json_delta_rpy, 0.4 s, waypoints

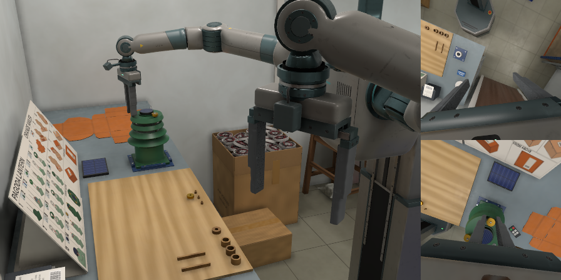R 621 -679 230, 0 0 -100, 27 -96 0, 28. L 478 477 438, 0 0 -100, -54 84 0, 128. Base. Camera 748 1001 770, -24 -90 -38, -96 27 -2

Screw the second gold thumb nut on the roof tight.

{"right": {"position": {"x": -2.2, "y": 2.4, "z": -0.2}, "rotation": {"roll": 0.0, "pitch": 0.1, "yaw": 38.9}}, "left": {"position": {"x": -0.1, "y": 0.1, "z": -0.1}, "rotation": {"roll": -0.1, "pitch": 0.0, "yaw": 0.0}}}
